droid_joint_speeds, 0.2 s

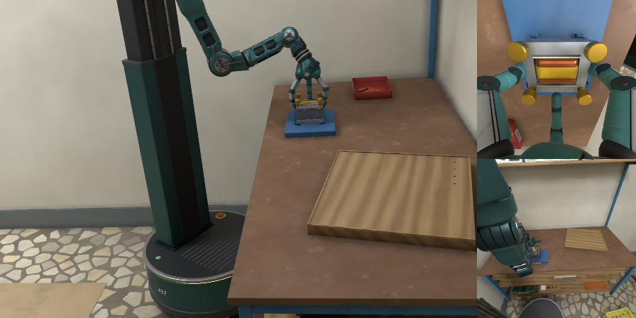R joints -49 11 98 -28 -80 -136, 385 278 90, 1 1 -100, -100 -5 -1, 79, tips 0 -61 152, 53 31 152, -18 10 147. Torso joints 720. Base. Camera 1497 -1322 774, -62 66 -42, 76 65 -10

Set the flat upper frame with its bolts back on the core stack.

[0.00, 0.00, 0.00, 0.00, 0.00, 0.00, 0.61, -0.003, -0.135, 0.012, 0.148, 0.065, 0.031, -0.047, 0.027, 0.022, 0.000, 0.000, 0.000, 0.00]
